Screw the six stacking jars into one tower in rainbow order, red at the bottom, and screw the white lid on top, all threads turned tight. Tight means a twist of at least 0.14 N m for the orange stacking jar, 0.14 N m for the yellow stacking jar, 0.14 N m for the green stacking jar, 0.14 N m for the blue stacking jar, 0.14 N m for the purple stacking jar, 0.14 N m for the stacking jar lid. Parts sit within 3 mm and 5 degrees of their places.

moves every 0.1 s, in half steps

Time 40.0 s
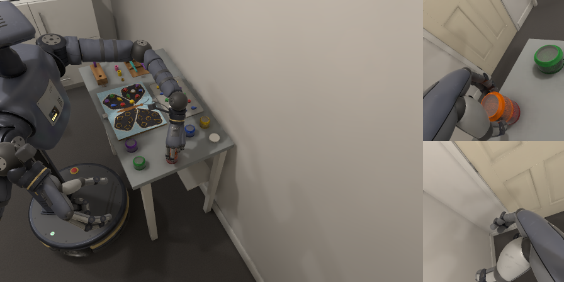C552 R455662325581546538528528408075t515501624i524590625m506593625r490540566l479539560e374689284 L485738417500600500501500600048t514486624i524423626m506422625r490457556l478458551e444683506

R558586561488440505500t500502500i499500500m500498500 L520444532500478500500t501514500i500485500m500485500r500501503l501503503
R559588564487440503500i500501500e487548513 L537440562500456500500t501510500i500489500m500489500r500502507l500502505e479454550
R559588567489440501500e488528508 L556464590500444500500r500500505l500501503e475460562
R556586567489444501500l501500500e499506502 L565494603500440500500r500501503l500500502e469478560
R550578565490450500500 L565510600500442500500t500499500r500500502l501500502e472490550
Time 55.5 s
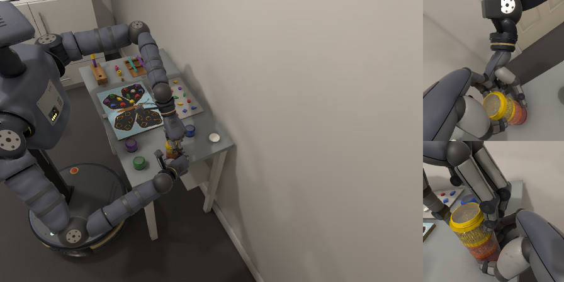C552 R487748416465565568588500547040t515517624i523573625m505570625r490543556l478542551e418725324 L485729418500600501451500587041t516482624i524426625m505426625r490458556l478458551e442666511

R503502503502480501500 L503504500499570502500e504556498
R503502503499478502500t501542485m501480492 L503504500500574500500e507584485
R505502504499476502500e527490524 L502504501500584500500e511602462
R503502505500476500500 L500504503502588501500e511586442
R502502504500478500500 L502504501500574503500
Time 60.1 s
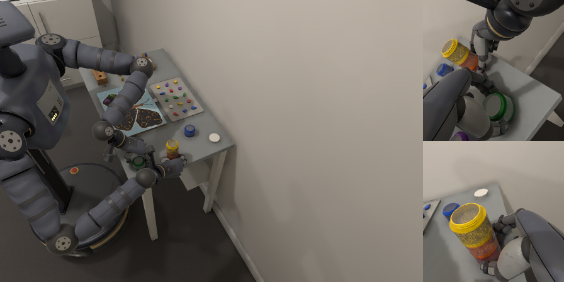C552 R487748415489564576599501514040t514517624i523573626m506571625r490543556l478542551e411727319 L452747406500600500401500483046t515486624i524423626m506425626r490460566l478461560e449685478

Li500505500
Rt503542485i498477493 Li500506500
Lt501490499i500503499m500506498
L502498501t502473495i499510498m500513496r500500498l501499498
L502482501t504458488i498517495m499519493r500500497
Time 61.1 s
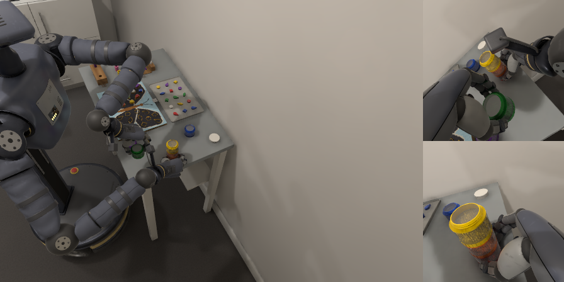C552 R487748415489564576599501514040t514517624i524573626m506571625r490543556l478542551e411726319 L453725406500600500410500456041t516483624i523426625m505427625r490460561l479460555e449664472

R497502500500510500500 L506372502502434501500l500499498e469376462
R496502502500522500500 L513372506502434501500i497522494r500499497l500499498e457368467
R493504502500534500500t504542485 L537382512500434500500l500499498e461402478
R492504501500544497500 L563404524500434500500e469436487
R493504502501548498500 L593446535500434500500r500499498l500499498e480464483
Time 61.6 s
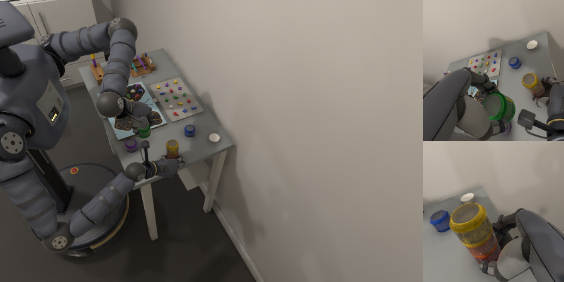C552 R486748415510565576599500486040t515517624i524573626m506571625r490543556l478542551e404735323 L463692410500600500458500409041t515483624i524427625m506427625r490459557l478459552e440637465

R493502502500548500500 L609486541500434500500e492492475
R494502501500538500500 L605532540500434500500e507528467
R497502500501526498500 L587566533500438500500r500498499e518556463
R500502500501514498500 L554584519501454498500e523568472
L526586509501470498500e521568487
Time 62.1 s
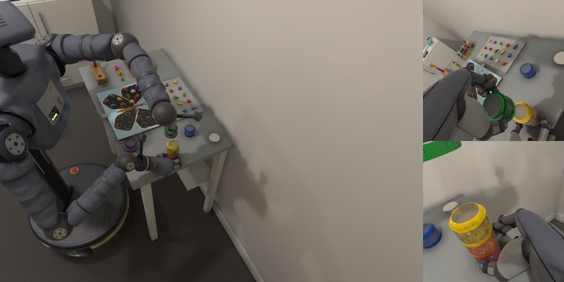C552 R486748415528565571593500463040t515517624i524573626m506571625r490543556l478542551e396745334 L484702418499600500506500400041t515483624i524427625m506427625r490457556l478458551e442645457

L509566505500486497500e517550498
L503540503e512530502
L500516500500500500500e506518502
L500506500500500500500e502508504
hold
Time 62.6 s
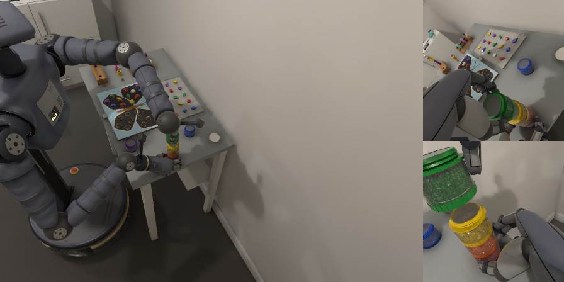C552 R486748415529565571593500462040t515517624i524573626m506571625r490543556l478542551e396745334 L485713418500600500513500401041t515483624i524427625m506427625r490457555l478458551e445654457

hold
L503508500
L506520499
L504526498e506526499
L501526498e506526502
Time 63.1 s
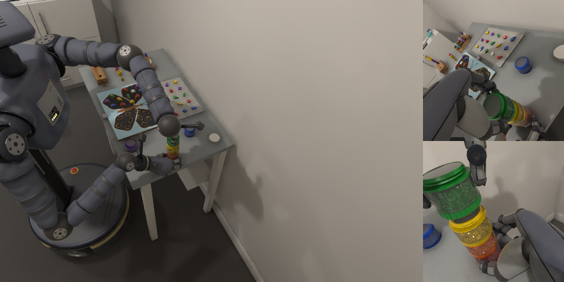C552 R486748415529564571593500462040t515517624i524573626m506571625r490543556l478542551e396745334 L486717418500600500513500401041t515483624i524427625m506427625r490457555l478458551e445656457

L500520500
L500514500
L500510500
L500510500500504500500e503512505
R502502501500490500500 L500508500500522500500e508518519
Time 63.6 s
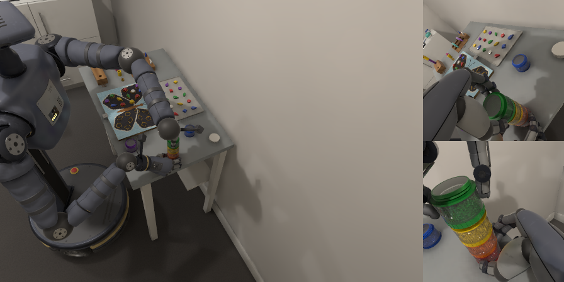C552 R486748415528565571593500463040t515517624i524573626m506571625r490543556l478542551e396745334 L486720418500600500510500401041t515483624i524427625m506427625r490457555l478458551e446660458

R504502501500478500500 L502504501500548500500e511516537
R507502501500464500500 L503504500500578500500e511506556
R509502502502454501500 L503506500499602502500e512506577
R509502502502448501500 L503506500499612502500
R510504503502448501500 L503506500500614500500
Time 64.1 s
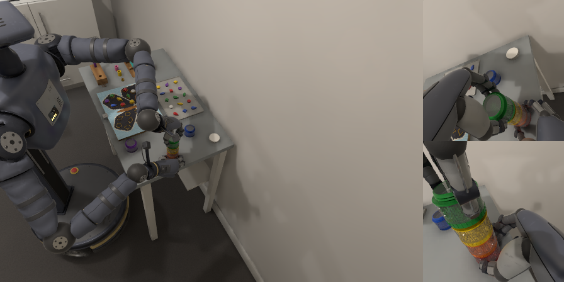C552 R486748415500565576600500500040t516516624i524573625m506571625r490543556l478542551e406733322 L486720418500600500434500425041t515483624i524427625m506427625r490457555l478458551e449661474

R510504503502448501500 L503506500500614500500
R510504503500450500500 L503506500500614500500e490492600
R512504505500450500500 L503506500500616500500
R511504506502450501500 L503506500500614500500e480504597
R509504508502450501500 L503506500499608502500
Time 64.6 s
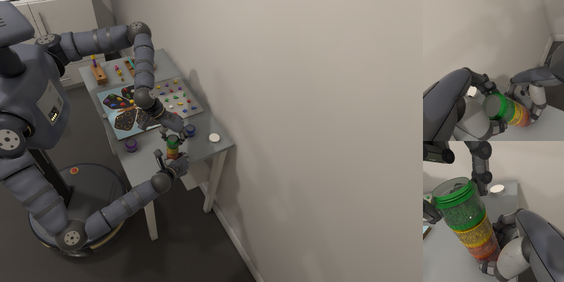C552 R488748415469565570592501540040t516516624i524573625m506571625r490543556l478542551e419721320 L487720418500600501400500510041t515484624i524427625m506427625r490457555l478458551e446659499

R506502508503452500500 L500506500499604502500
R504502508500456500500 L502506501498594499500e484518551
R504502508500462500500 L502504501498584499500
R504502508500464500500 L502504501497580500500
R504502508502464501500 L503506500499580502500
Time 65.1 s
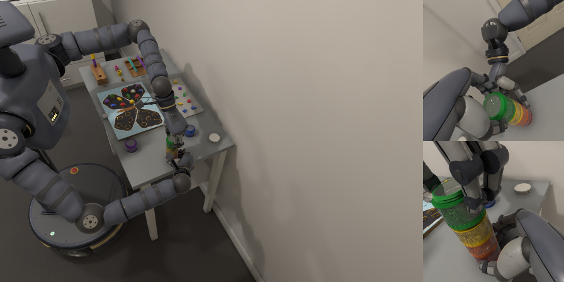C552 R488748416444565552568500574040t516516624i524573625m506571625r490543556l478542551e430719333 L486720418500600500447500585041t515484624i524427625m506427625r490457555l478458551e442664511

R502502510502464501500 L503504500500580500500e507562495
R501502508500464500500 L502504501498578499500
R502502507500470500500 L502506501497566500500e511568470
R501500506500476500500 L500506500499552502500
R500500503500486500500 L500504500500532500500
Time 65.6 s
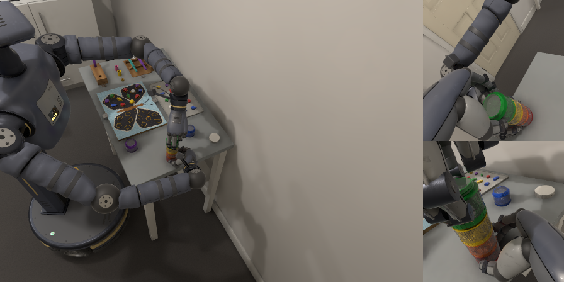C552 R488748417432564536547500588040t516516624i524573625m506571625r490543556l478542551e439713348 L486720417500600500500500600041t516483624i524427625m506427625r490457555l478458551e445679506

hold
hold
R499502502 L500504500500498500500t503465490i498518496m499518494
L502502501502496501500t501486498i499507499m500507498
L502502501502496501500t500501500i500499500m500499500
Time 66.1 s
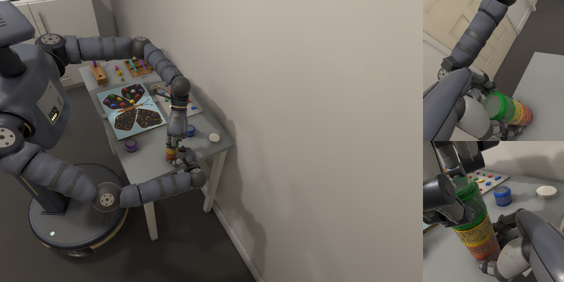C552 R488748417431564534545500589040t516516624i524573625m506571625r490543556l478542551e440712349 L486720417500600500504500600042t516484624i524426626m506427626r490457555l478458551e445679505

R500502500500502500500 L503500500500492500500t500502500i500498500m500498500
R498502499500510500500 L500500500500478500500t500503500i500497500m500497500
R498502496500520500500 L500500500500460500500t500503500i500496500m500497500
R497502495500530500500 L500500500500440500500t500509500i499490500m500490500r500501502l500501501
R498502493500536500500 L500500500500426500500t500506500i499493500m500492500r500502506l501502505e491464526
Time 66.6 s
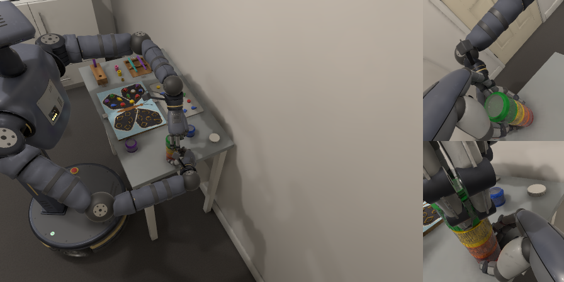C552 R488748417437564543556500583040t515517624i524573625m506571625r490543556l478542551e435716342 L487721418500600501475499597054t515490625i524420626m506421626r490457556l478458551e444677509

R496502492500538500500 L498500499500420500500t500502500r500502504l500502504
R496502492500538500500e458516437 L498498499498416499500r500502507l501501506e499478502
R495502493500540500500 L500498500498414499500t500498500
R495504493500542500500 L502500501500408500500r500501505l501501504
R494504492500546500500 L503500500500398500500l500500502
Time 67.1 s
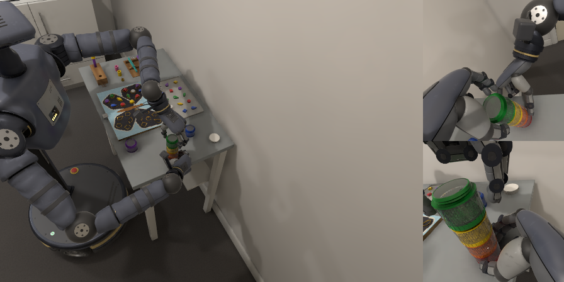C552 R488748416459565564584500554040t515517624i524573625m506571625r490543556l478542551e425720326 L487720418500600500409500542060t515491625i523416626m506416626r490460565l479461559e444670509

R492504491500550500500 L501500498500392500500l500500501e524488427
R491504492502552501500 L501500498500388500500
R491504495502550501500e478498474 L500500500502386501500e522494398
R488504498500550500500e461524481 L500502500502386501500e515492393
R488504498501550498500 L500502500502386501500e505462393
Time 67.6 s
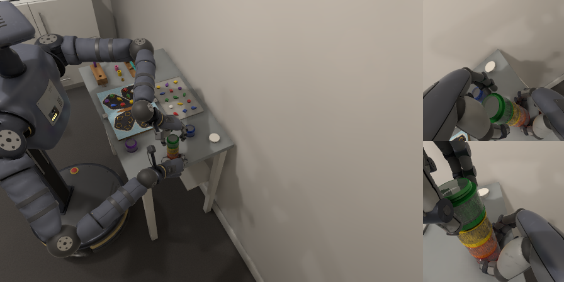C552 R487748415491565576599500511040t515517624i524573625m506571625r490543556l478542551e414721316 L487721418500600499417499444060t515491625i523416626m506416626r490460566l479461559e449668486

R488504498501552498500 L500500500502386501500e497452394
R490504500500552500500 L500496500502386501500e493478401
R492504501500552500500 L499500502502386501500e490500411
R494502501500546500500 L499502502502402501500e486492426
R496502502500536500500 L500500500500430500500e486484447
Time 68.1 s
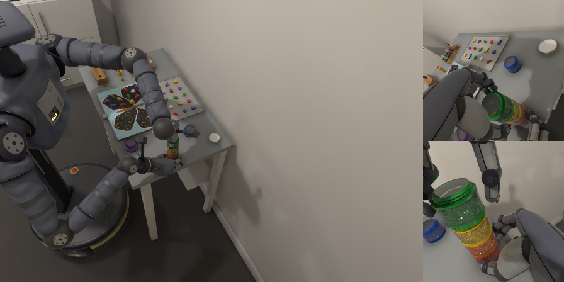C552 R486748415524565572595500468040t515517624i524573625m506571625r490543556l478542551e402738326 L487720418500600500501500400060t515491625i523416626m506416626r490460566l479461559e447662461

R497502500501522498500 L500498500500460500500
L500500500500484500500e496496486
L502500501500496500500
hold
hold
Lt500496500i500504500m500505500
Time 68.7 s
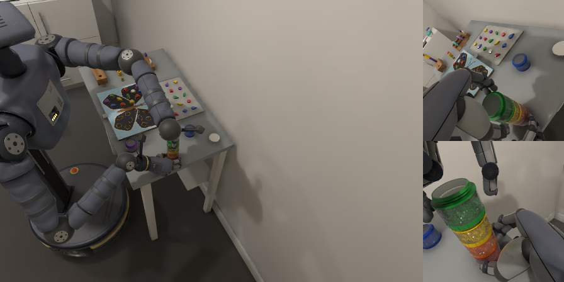C552 R486748415529564571593500462040t515517624i524573625m506571625r490543556l478542551e399742330 L487720418500600500513500401060t515491625i523416626m506416626r490460566l479461559e446661457

L499500502500502500500
L499500502500500500500t499496500m500505500
Lt499496500i500505500m500506500
L500502500t500496500m500506500
L500502500500502500500t500496500i500505500m500506500
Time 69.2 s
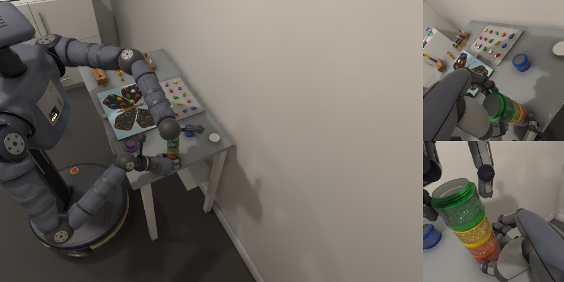C552 R486748415529564571593500462040t515517624i524573625m506571625r490543556l478542551e399742330 L486720418500600500513500401047t515486625i523423626m506424626r490460566l479461559e446661457

L500502500500500500500t500496500i500506500m500501500
L500500500t500501500i500506500
Lt501492499i500504499m500505498
R502502501500498500500 L500502500500506500500t502476495i499511497m500513496r500499498l500500498
R502502501500490500500 L500502500500526500500t504460488i498518495m499519493r500500497e506504518
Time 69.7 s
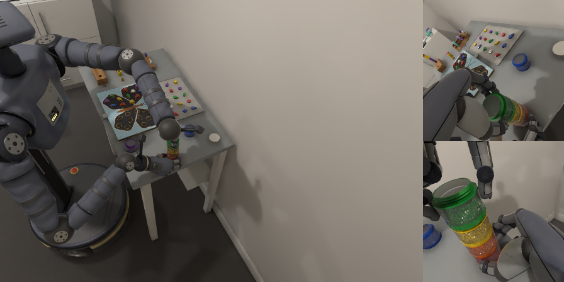C552 R486748415529564571593500462040t515517624i524573625m506571625r490543556l478542551e400741330 L486720418500600500512500401043t515484624i524426625m506426625r490460565l479461559e446661457

R504504501500478500500 L502502501500548500500t504457485i498521494m499521492l501500497e509508536
R507504501500464500500 L502504501500578500500i498522494m499522492r500500497e513510557
R510504500500454500500 L503504500500600500500t503458485r500500497l501499498
R510504500500450500500 L503504500500610500500l500500498e502470582
R512504502500448500500 L502504501499612502500r500500497l500500498
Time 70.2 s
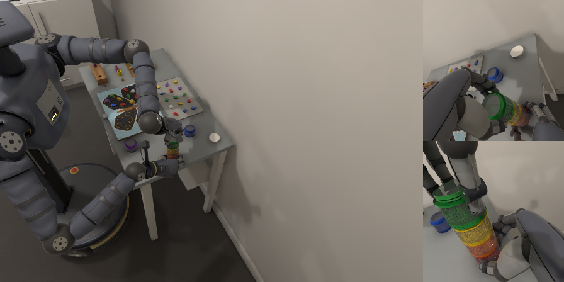C552 R486748415504564577600500495040t516516624i524573625m506571625r490543556l478542551e408729319 L486721418500600500441500419041t515483624i524426625m505426625r491460561l479460555e448659473

R512504502499450502500 L500504500499610502500
R513504500499452502500e544458497 L503504500500608500500r500499497l500499498
R512504502500452500500e535486521 L503504500500610500500
R509504505500450500500 L502504501500612500500
R509504508500450500500 L502504501499608502500m501522492r499499498l500499498
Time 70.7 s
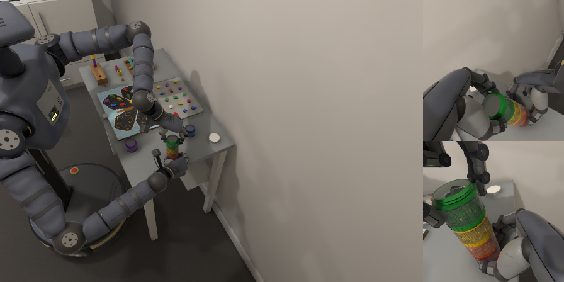C552 R488748415470565570592500539040t516516624i524573625m506571625r490543556l478542551e420718319 L486721418500600501400500509041t515483624i524426625m505426625r491459558l479459553e446657498

R508504509502452501500 L503504503497600500500
R505502507502456501500 L503504503497592500500
R503502505500460500500 L503504500500582500500t503458485r500498499e488518537
R502502507500464500500 L503504500500576500500
R502502507500466500500 L503504500499574502500
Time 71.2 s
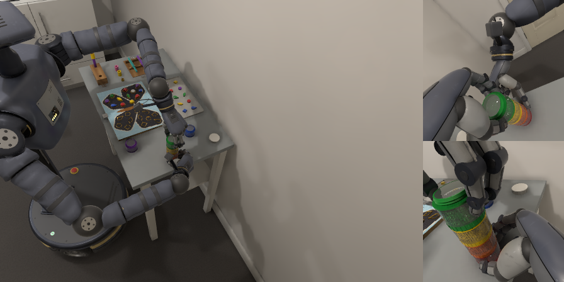C552 R488748416446564554571500571040t516516624i524573625m506571625r490543556l478542551e430717332 L486721418500600501440499580041t515483624i524426625m506426625r490457556l478459551e442663511

R502502507500466500500 L504502501499574502500
R504502508500464500500 L503502503499574502500
R502502507500468500500 L503504503499568502500
R501502506500474500500t501542485m500481493 L503504500499556502500
R497502503500482500500 L501504498499538502500e508552475
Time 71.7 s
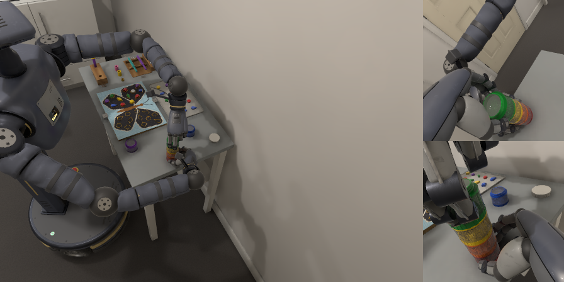C552 R489748417434564538550500587040t517516624i524573625m506570625r490543556l478542551e439712346 L487721418501600500494500600041t518483624i524426625m506427625r490457556l478459551e445674507

hold
Lt497458485m500520493
hold
Lt498460486m500519493
L502502501500498503500t497480496i499511498m500510497
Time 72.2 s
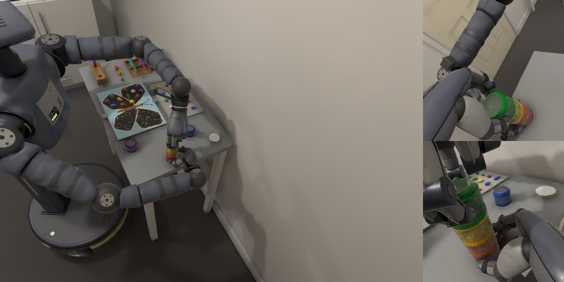C552 R489748417432565535545500589040t517516624i524573625m506570625r490543556l478542551e440711348 L487721418501600500506500600041t520483624i524426625m507427625r490457556l478459551e445678505

L502502501500492503500t500501500i500499500m499500500
L500502500500488500500t500502500i500498500m500499500
L499500502500486500500t500502500i500497500m500497500
L500488503500488500500t500503500i500497500m500497500
L502470501500492500500t498507500i499492500m500492500r500502502l500501501
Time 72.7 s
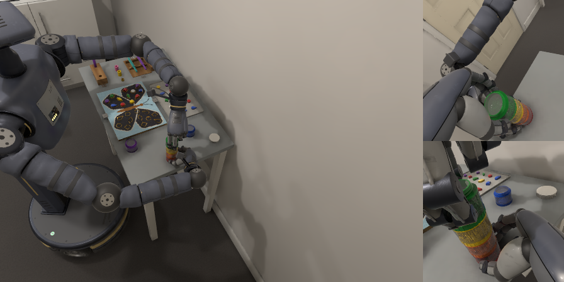C552 R488748417432565534545500589040t516516624i524573625m507571625r490543556l478542551e440711348 L487720418500600500496500600048t520486625i524422625m506424625r490457556l478459551e444677507

R500502500500508500500 L507450514500476500500t497513500i499483500m500485500r500501504l500501503
R500502497500520500500 L516438534502446501500t496510500i500487500m500487500r500502507l501503504
R498502493500536500500e464524431 L526454560500422500500t497505500i500495500m500493500r500501506l501501505
R495502491500550500500 L532488581500412500500r500500504
R493504489502558501500 L534526588499408502500i500502500r500500502l500500503
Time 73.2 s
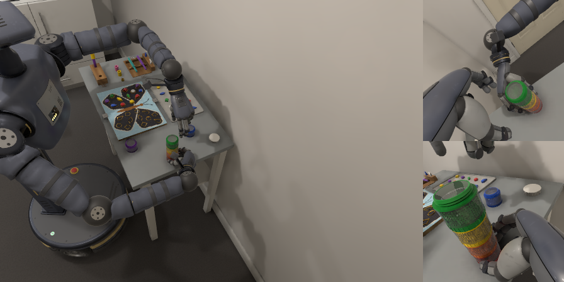C552 R488748417442565549564501577040t515517624i524573625m507571625r490543556l478542551e433716336 L492710430500600501446500584073t516497625i524409626m506410626r490459563l479461556e439667519

R493504489502560501500 L535552580499406502500r500500502e473490542
R492504491500560500500 L533566574500406500500t499500500l500500502
R489504491500560500500 L531574567500408500500r500500502
R489504494503556500500 L524572556500422500500r500501501
R490504497503550500500 L518564544501442498500
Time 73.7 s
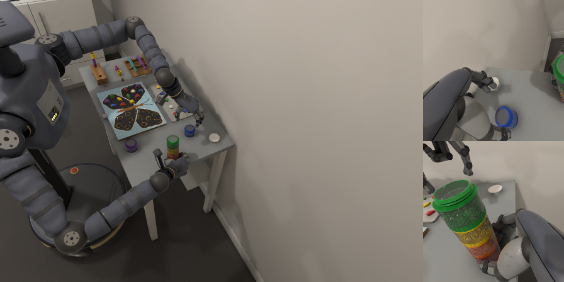C552 R488748415475565572594501533040t515517624i524573625m507571626r490543556l478542551e419717317 L500726449500600499402500518072t515497625i524410626m506410626r490459566l478461559e436670524

R487504500503548500500 L516554534503460500500
R486504501501548498500e452552505 L512540520502480501500
R487502503501548498500e440582531 L505530509
R489504501500552500500e438592550 L500520503
R489504501501556498500e441586563 Ll500500501
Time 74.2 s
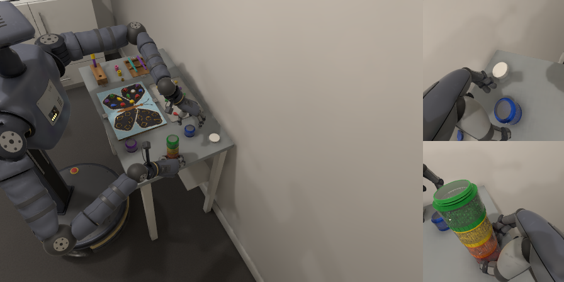C552 R486748415508565575599500489040t515517624i524573625m507571626r490543556l478542551e407731320 L502736454500600500400500500072t515497625i524410626m506410626r490460566l478461559e436675523

R492502501501550498500
R494502501503536500500
R497502500501522498500
R500502500
hold
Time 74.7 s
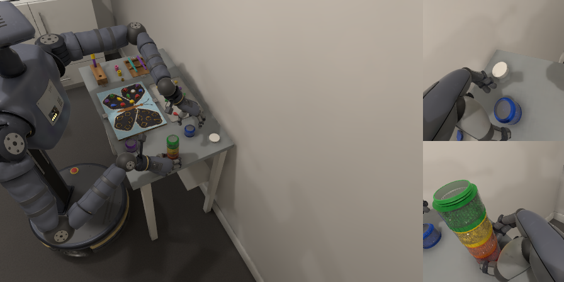C552 R486748415529565571593500462040t515517624i524573625m507571626r490543556l478542551e399742330 L502736454500600500400500500072t515497625i524410626m506410626r490460566l478461560e436675523

hold
L502506501t500496500i500504500m500505500
L500514503
L500528503i500504500m500505500e500504500
L500536503t500496500i500504500m500505500
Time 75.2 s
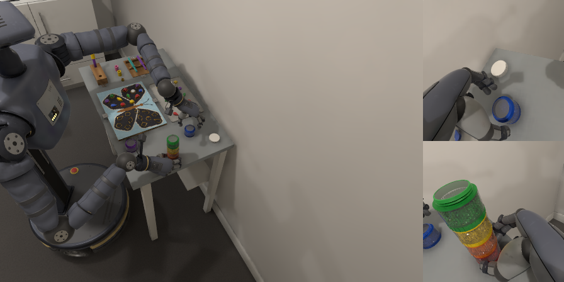C552 R486748415529565571593500462040t515517624i524573625m507571626r490543556l478542551e400742330 L502739455500600500400500500065t515494625i524413626m506415626r490460566l478461560e436676523

L502536501i500504500m500505500
L502532501t500496500i500504500m500505500
L503522500t500496500i500504500m500505500
Rt504542486 L501514498t500496500i500505500m500506500
Lt500496500i500505500m500506500
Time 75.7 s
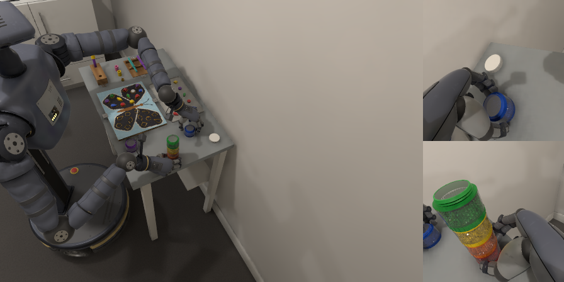C552 R486748415529565571593500462040t515517624i524573625m507571626r490543556l478542551e400742330 L502746455500600500400500500052t515488625i524420626m506422626r490460566l478461560e437679522

Lt500496500i500505500m500506500
Lt500496500i500506500m500506500
Lt500501500i500506500m500500499
Li500506500
Lt500492499i500504499m500505498
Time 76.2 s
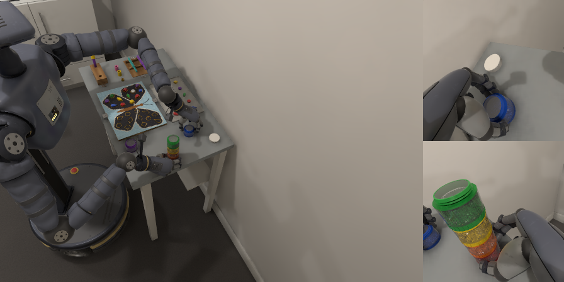C552 R486748415529565571593500462040t516517624i524573625m507571625r490543556l478542551e400742330 L502747455500600500400500500047t515488625i524427626m506426626r490460566l478461560e437679522

L500498500t502474495i499510497m500513496r500499498l501500498
L500482500500498500500t503459489i498517495m499519494r500500497
L500458500500490500500t504456486i498520495m499521493l501500497
L496430489500462500500i497521494m499522492r500500497
Re496502499 L489410475500432500500t504457486r500500497l501500497e533458444
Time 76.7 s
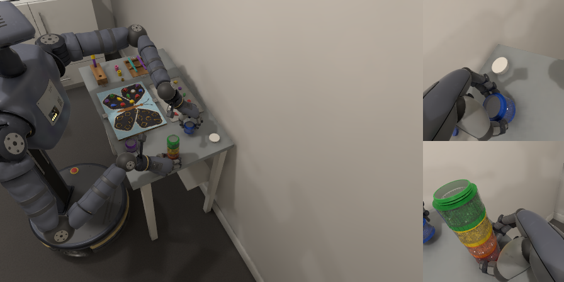C552 R486748415529565570593500462040t516517624i524573625m507571625r490543556l478542551e400742330 L502740455500600500400500493042t516485624i524428625m506428625r490460563l479461557e438676521

L485402459500412500500r500500497e544448412
L481402448500404500500r500500497l500500498
L473408439502404501500t503457485r500500497l500500498e539436371
L469414433502404501500e523406359
L466424422502404501500i498522494r499499498l500499498e505398346
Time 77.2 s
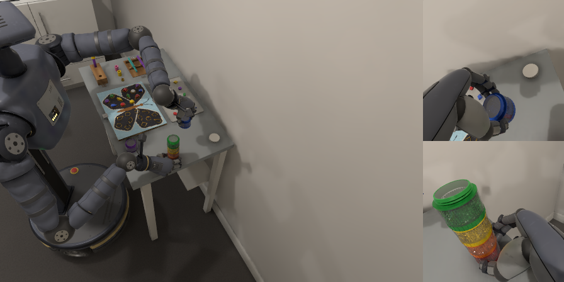C552 R486748415529565570593500462040t516517624i524573625m507571625r490543556l478542551e399742331 L497715442500600499437499422042t516485624i523428625m506428625r491460559l479461554e447659492

L463438415502406501500e491426345
L465460417502422501500e485462364
L469480425502442501500t502457485r500499499l500499499e479480387
L475492446500468500500e483486424
L484498466e489492460
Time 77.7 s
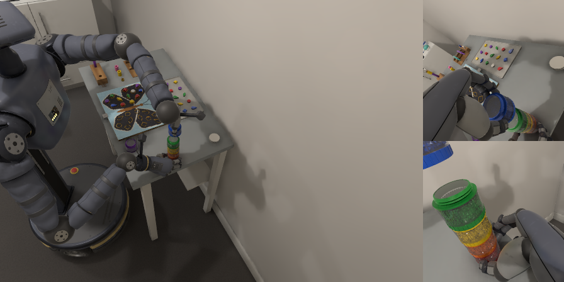C552 R486748415529565571592500462040t516517624i524573625m507571625r490543556l478542551e399742331 L487704420500600500504500400042t516485624i524428626m506428625r490459557l478459552e443647460

L494500485m500522491r500498499l500499499
hold
L500500500
hold
L502502501
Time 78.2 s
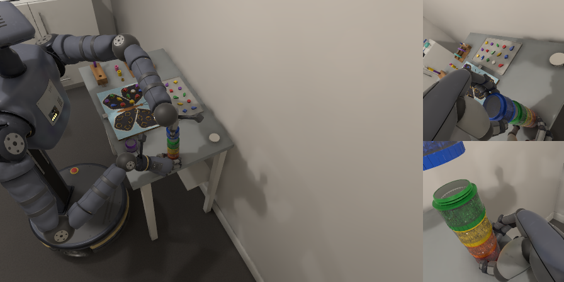C552 R486748415529565570592500462040t516517624i524573625m507571625r490543556l478542551e399742331 L486704418500600500504500400042t516485624i524428626m506428625r490457556l478458551e443647458

L503512503
L502522504
L500526503e509524508
L502526501e511528506
L502522501e507520504
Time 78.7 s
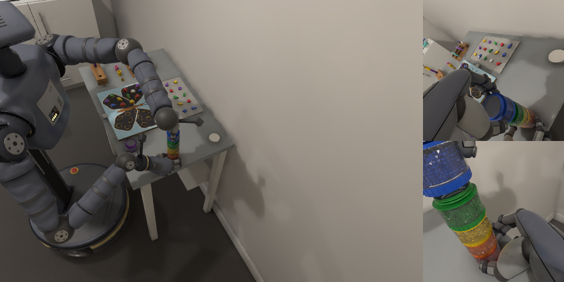C552 R486748415529565570592500462040t516517624i524573625m507571625r490543556l478542551e399742331 L487710419500600500504500400042t516485624i524428626m506428625r490457556l478458551e445651459

L500514500e504512501
L498510499e503510500
R500502500500498500500 L500510500500504500500e505510504
R503502500502490501500 L502506501500522500500e508512519
R504502501502478501500 L500506500500548500500e511512537
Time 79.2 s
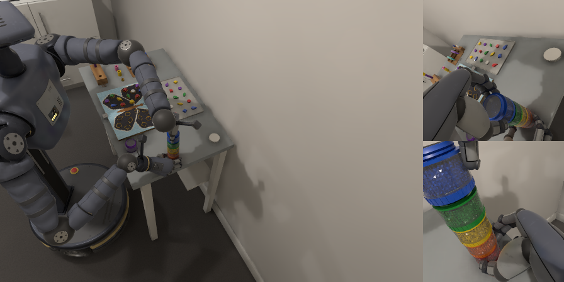C552 R486748415525565572594500467040t516516624i524573625m507571625r490543556l478542551e400741329 L486711419500600500493500400042t516485624i524428626m506428625r490457556l478458551e446654461

R507502501500464500500 L503506500500578500500e511504556
R510502500501454498500 L504506498499602502500e510500576
R510504500503450500500 L504506498499612502500
R512504502502448501500 L504506498500614500500
R512504502502450501500 L503506497500614500500
